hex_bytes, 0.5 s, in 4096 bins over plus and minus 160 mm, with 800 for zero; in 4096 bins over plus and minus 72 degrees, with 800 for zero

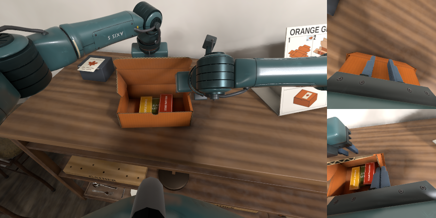R 83 294 397, -3 66 75, 100 -2 6, 2. L -44 326 512, -1 96 27, 100 0 5, 36. Base. Head -4 45. Camera 444, 0 71 71, 100 0 0

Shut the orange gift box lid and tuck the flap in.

800800800800800800FFF7A481093C7FF809800ACC800800800800800
